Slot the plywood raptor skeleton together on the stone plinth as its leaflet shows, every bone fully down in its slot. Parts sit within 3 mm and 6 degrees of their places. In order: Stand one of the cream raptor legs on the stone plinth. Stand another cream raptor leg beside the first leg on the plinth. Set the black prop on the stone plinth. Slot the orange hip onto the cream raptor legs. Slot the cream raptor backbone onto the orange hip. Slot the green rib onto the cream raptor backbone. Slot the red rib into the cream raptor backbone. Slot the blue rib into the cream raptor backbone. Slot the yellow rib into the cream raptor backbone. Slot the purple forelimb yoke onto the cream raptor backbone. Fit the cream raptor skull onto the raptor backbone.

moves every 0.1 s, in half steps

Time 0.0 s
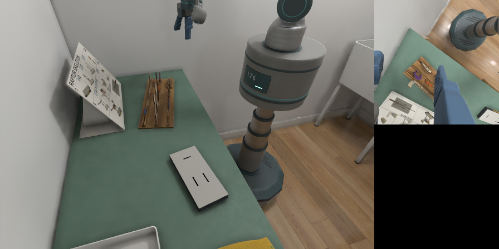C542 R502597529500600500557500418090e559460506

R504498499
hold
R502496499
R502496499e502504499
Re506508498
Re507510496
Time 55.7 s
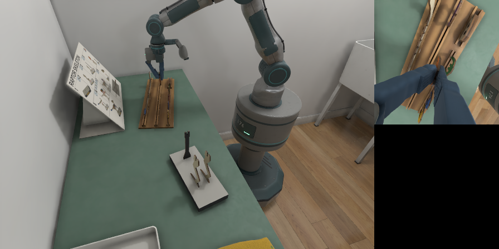C542 R467633490499600501598501520003e557532486

R533464405499468498500
R535470404499466498500
R535474404500464500500
R535478404500464500500
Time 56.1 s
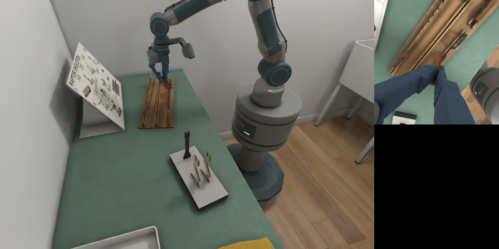C542 R475626467499600502588500547003e564529479

R533480406498464501500
R532480409498462499500
R530480411499462498500
R531480413499464498500
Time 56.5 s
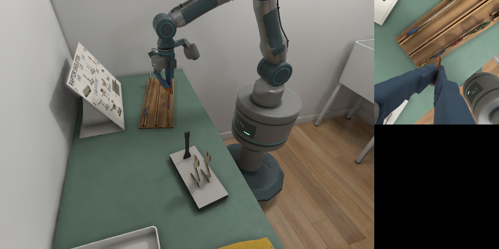C542 R482622447499600502572499569003e568528473

R531480413498464501500
R531480415498464501500
R531480415500464500500
R530482416499464498500
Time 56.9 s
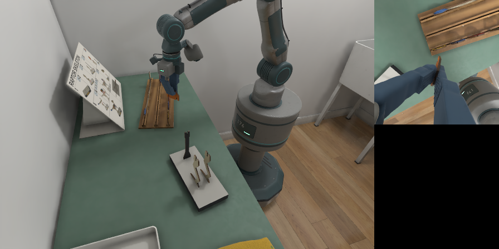C542 R488618429499600502551499586003e571528467

R530482416499464498500
R530482416498464499500
R531480413498464501500
R531480413498464501500
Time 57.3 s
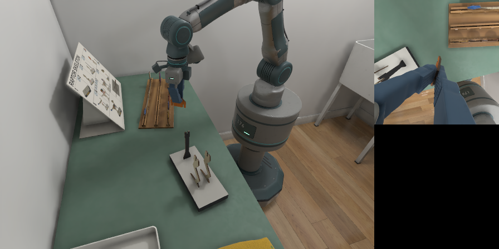C542 R494615410499600502526499596003e571529461

R530480411500464500500
R532480409499464498500
R533480406499464498500
R533480406498464501500
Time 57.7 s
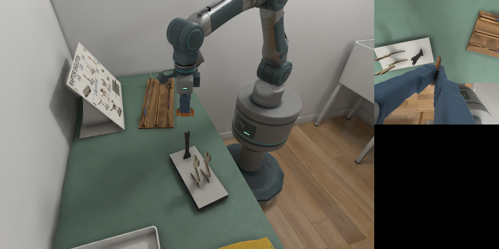C542 R500611391499600502500498600003e571532452

R535480404498464501500
R536482402498466499500
R534490400499468498500
R533500405500472500500
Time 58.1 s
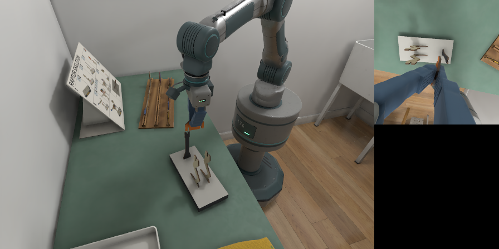C542 R507608370499600502474498597003e570538440

R529512414498474501500
R523524438498480499500
R515534461498486499500
R506532484498492501500
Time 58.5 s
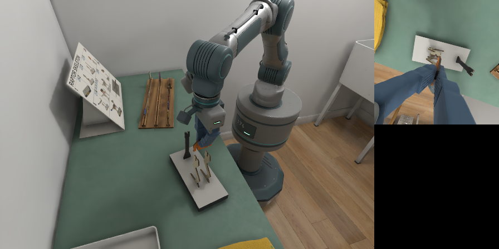C542 R512613355499600502460498591003e569545431

R503520497498494501500
R501508504
hold
hold
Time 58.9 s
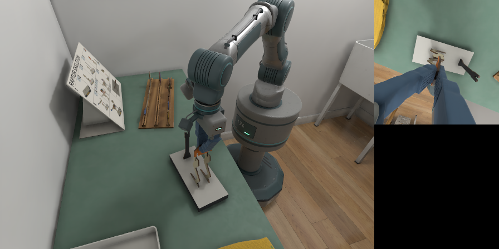C542 R513616354499600501457498590003e569545430

hold
hold
hold
R500498506
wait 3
R501498504
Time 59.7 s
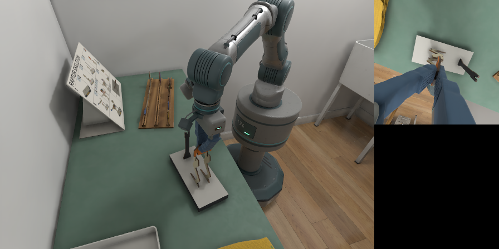C542 R512616355499600501457498590003e569545431

R499504504
R499508504498500501500
R501510504
R501508502
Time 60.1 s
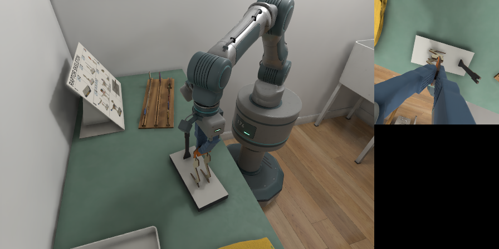C542 R512618355499600501457499590003e569545431

R501508502
R501508502
R501508504
R501508504
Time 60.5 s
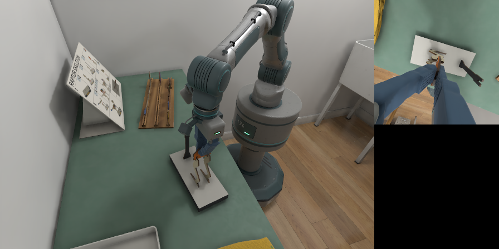C542 R512620355499600501457499590003e569545431

R501508504
R501508502
R501510502
R501510502
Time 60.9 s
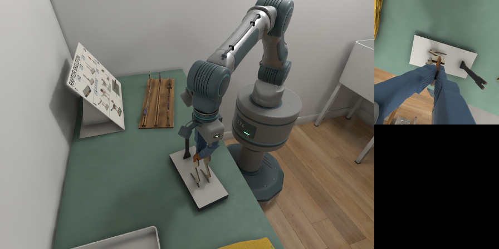C542 R512623355499600501457499590003e569545430

R501508504
R501508504
R501508504
R501506502
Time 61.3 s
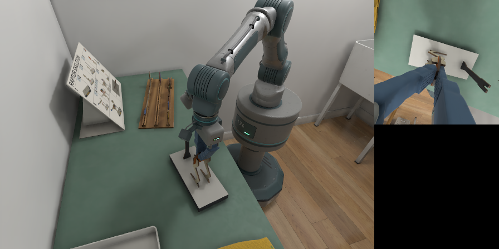C542 R512625355499600501457499590003e568545430

R501502502
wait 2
R501498504500500500510
R501498504500500500506
hold
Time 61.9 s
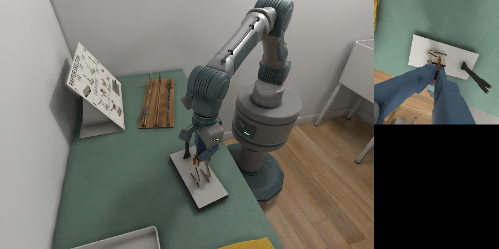C542 R512626355499600501457499590006e568546430

hold
hold
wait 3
R499486504
R498474507
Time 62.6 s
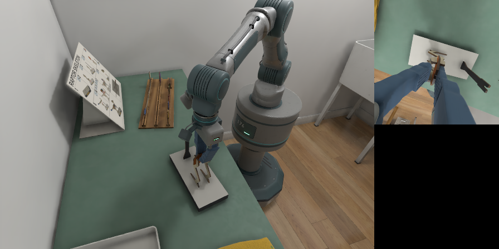C542 R512625355499600501457499590012e568545430

R498452507
R500436506500502500503
R499426513500506500500
R494428524499512498500
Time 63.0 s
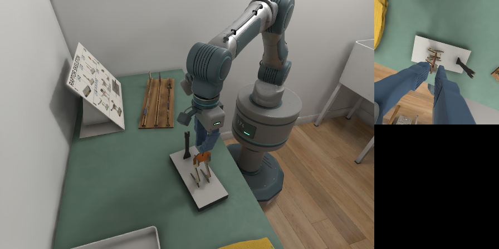C542 R512614356499600501459499591015e569544432

R483442552497518497500
R473460577497522495500
R467478595497526495500
R464494600497528495500
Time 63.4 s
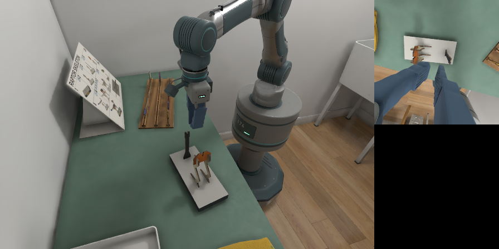C542 R506605373502600498477502597015e569537442

R463506603497530495500
R463510603497532495500
R465514602498534494500
R465516602498534492500
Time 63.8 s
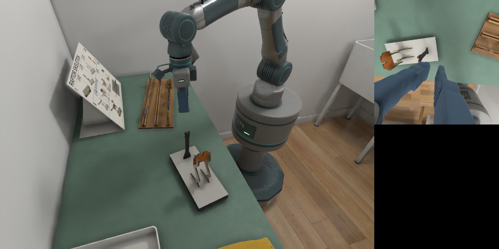C542 R498608394506600494501506600015e569532454

R464516600497536495500
R466516598497536495500
R467514595497536495500
R467516595498536492500
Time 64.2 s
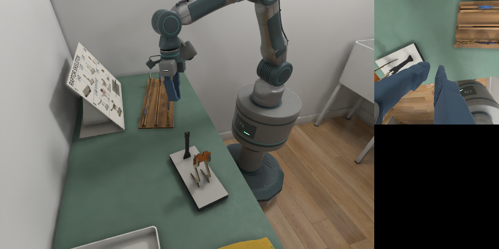C542 R491611413508599489524509597015e568530464

R467514594498536494500
R466514592497536495500
R468514591497536495500
R468514591497536495500
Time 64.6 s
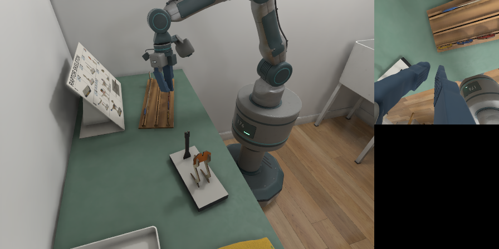C542 R482616435509598483552510585015e565529472

R468514589497536495500
R468514591497536495500
R466516592498536492500
R467516594498536492500
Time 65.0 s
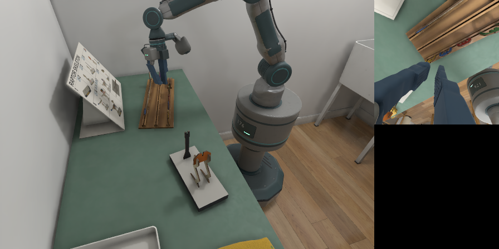C542 R476619452509597478571509570015e561531479

R465516594497536495500
R467514595497536495500
R466516598497534495500
R464516598497534495500
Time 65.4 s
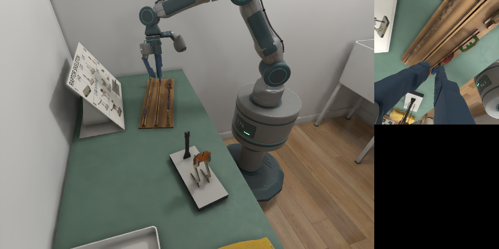C542 R467623475507596472589507545015e554534488

R464516598497534495500
R464516598498534494500
R464518598499532496500
R465518596497530497500
